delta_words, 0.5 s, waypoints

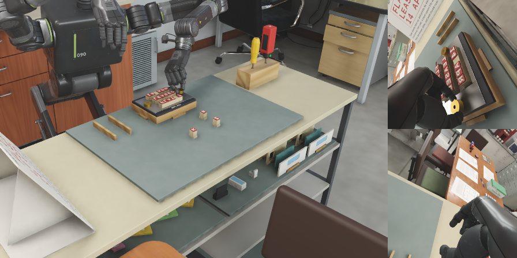R -194 471 1192, 0 100 0, 54 0 -84, 21, tips 15 22 124, 15 72 126, 6 43 74, -10 40 66, -22 39 60. L -21 727 1470, 28 94 -19, 58 0 81, 10, tips 15 -29 124, 15 -63 126, 7 -45 63, -10 -41 56, -22 -41 52. Base. Camera 793, 2 52 85, 100 -4 0

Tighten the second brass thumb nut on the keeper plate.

R right 0 open 1t500500500i500500500m500500499l500500500 L right 1 cw 46 close 10t501490497i502510497m500500500r499499499l500499499 B500500500
